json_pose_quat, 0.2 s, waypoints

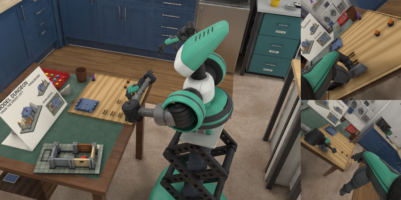R 336 -341 316, 1 0 -100, 98 20 1, 96, tips 15 -12 123, 21 106 124, 4 106 125, -13 107 122, -28 104 102. L 480 -135 58, 0 2 -100, -98 -19 -1, 5, tips 15 -39 123, 23 -59 125, 6 -59 125, -10 -40 59, -21 -40 53. Base. Camera -204 1206 1255, 30 -72 -62, -91 -42 4
{"right": {"position": [0.336, -0.341, 0.316], "rotation": [0.003, 0.634, 0.773, 0.005], "gripper": 0.096, "thumb": [0.015, -0.012, 0.123], "index": [0.021, 0.106, 0.124], "middle": [0.004, 0.106, 0.125], "ring": [-0.013, 0.107, 0.122], "little": [-0.028, 0.104, 0.102]}, "left": {"position": [0.480, -0.135, 0.058], "rotation": [0.008, -0.772, 0.635, 0.004], "gripper": 0.005, "thumb": [0.015, -0.039, 0.123], "index": [0.023, -0.059, 0.125], "middle": [0.006, -0.059, 0.125], "ring": [-0.010, -0.040, 0.059], "little": [-0.021, -0.040, 0.053]}, "base": [0.000, 0.000, 0.000]}

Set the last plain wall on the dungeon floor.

{"right": {"position": [0.335, -0.341, 0.316]}, "left": {"position": [0.480, -0.133, 0.079], "gripper": 0.000, "thumb": [0.017, -0.052, 0.119], "index": [0.022, -0.053, 0.123], "middle": [0.006, -0.052, 0.122], "ring": [-0.010, -0.041, 0.057], "little": [-0.021, -0.040, 0.052]}}
